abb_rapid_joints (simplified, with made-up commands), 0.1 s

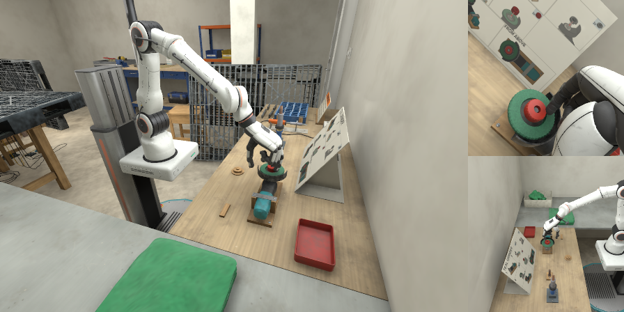R joints 13 7 116 15 33 -47, 604 -65 132, -9 -2 -100, 99 14 -9, 49, tips 22 19 176, 20 118 178, 9 62 105, -14 57 94, -31 55 84. Torso joints 437. Base. Camera 721 -778 590, -28 82 -50, 95 31 -2
MoveAbsJ [13.0,6.8,115.9,14.5,33.4,-47.2], v10, fine, tool0;
g_MoveTo 48.9;
Set_thumb [21.5,19.4,176.3];
Set_index [20.2,117.7,178.1];
Set_middle [9.1,61.6,105.0];
Set_ring [-14.0,57.1,93.8];
Set_little [-30.7,55.3,84.2];
Set_torso [436.9];
Set_base [0.0,0.0,0.0];

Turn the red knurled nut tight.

MoveAbsJ [13.5,3.4,120.1,15.2,33.1,-48.2], v200, fine, tool0;
g_MoveTo 44.9;
Set_thumb [21.6,20.3,176.2];
Set_index [21.6,108.3,178.0];
Set_middle [9.1,61.7,104.9];
Set_ring [-14.0,57.2,93.3];
Set_little [-30.2,55.7,83.9];
Set_base [0.0,-0.1,0.0];
